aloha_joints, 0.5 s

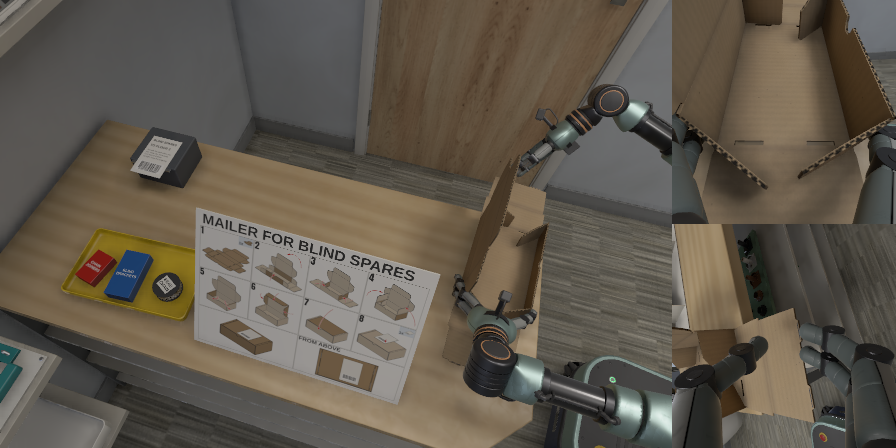R joints 36 17 68 53 -77 100, 698 -249 43, 48 55 -69, -9 -75 -66, 28, tips 0 -23 146, 12 22 146, -12 22 146. L joints 54 6 33 59 -91 -6, 663 109 34, 1 -82 -57, -100 -1 -1, 126, tips 0 80 142, 12 -80 143, -12 -74 145. Torso joints 653. Base. Camera 806 591 905, 22 -49 -84, -90 -43 1
[0.936, 0.107, 0.575, 1.030, -1.597, -0.101, 1.00, 0.000, 0.080, 0.142, 0.012, -0.080, 0.143, -0.012, -0.074, 0.145, 0.627, 0.305, 1.193, 0.918, -1.350, 1.751, 0.22, 0.000, -0.023, 0.146, 0.012, 0.022, 0.146, -0.012, 0.022, 0.146, 0.653, 0.000, 0.000, 0.000]

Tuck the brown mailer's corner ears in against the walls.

[0.933, 0.107, 0.581, 1.029, -1.595, -0.099, 1.00, 0.000, 0.074, 0.145, 0.012, -0.078, 0.143, -0.012, -0.068, 0.147, 0.621, 0.302, 1.176, 0.908, -1.317, 1.843, 0.21, 0.000, -0.022, 0.146, 0.012, 0.021, 0.146, -0.012, 0.022, 0.146, 0.653, 0.000, 0.000, 0.000]
